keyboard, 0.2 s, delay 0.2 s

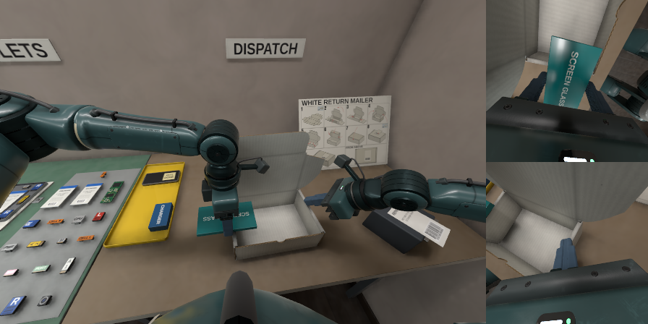R 194 378 302, -49 73 47, 68 -1 73, 0. L -39 349 235, -1 100 0, 15 0 -99, 74. Base. Head -1 38. Camera 1288, 0 61 79, 100 0 0

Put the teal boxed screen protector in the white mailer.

L> d42 f18 w8 x4
